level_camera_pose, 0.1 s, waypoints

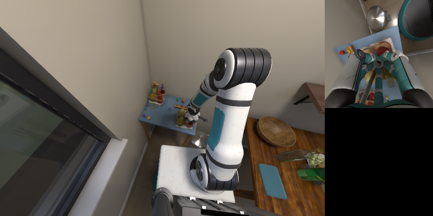R 247 805 421, 18 97 13, -98 18 1, 20, tips 0 -18 145, 16 -5 145, 11 14 145, -10 14 145, -17 -6 145. Base. Camera 945, 0 83 55, 100 0 0
R562701355518597513402518501020t500500500i500500500m500500500r500500500l500500500 B500500500

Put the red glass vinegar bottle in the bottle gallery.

R562702355518597513402518501005t500511494i484505490m489486490r510485489l518503490 B500499500
